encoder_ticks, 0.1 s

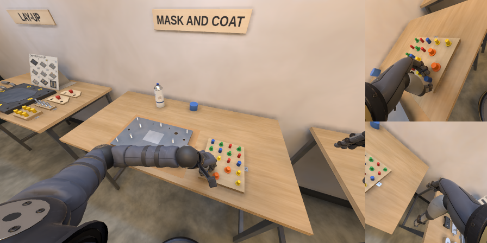R joints 94 86 -74 123 -101 77 -142, 460 -370 278, 0 0 -100, 100 0 0, 96, tips 15 -12 123, 21 106 124, 4 106 125, -13 107 122, -28 104 102. L joints 49 32 -73 121 30 -75 46, 433 11 40, 0 0 -100, -81 58 0, 26, tips 15 -26 125, 24 -68 125, 6 -67 125, -10 -40 66, -22 -39 59. Torso joints 735. Base. Head 18 41. Camera 130 26 594, 72 23 -66, 31 -95 0
3115,3030,1203,3445,895,2919,428,96,15,-12,123,21,106,124,4,106,125,-13,107,122,-28,104,102,2600,2412,1215,3429,2392,1199,2574,26,15,-26,125,24,-68,125,6,-67,125,-10,-40,66,-22,-39,59,735,0,0,2048,2251,2518

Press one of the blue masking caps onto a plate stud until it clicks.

3114,3029,1203,3445,894,2919,428,96,15,-12,123,21,106,124,4,106,125,-13,107,122,-28,104,102,2599,2414,1215,3429,2391,1201,2574,16,15,-32,125,24,-64,126,6,-62,125,-10,-40,66,-21,-39,59,735,0,0,2048,2251,2518
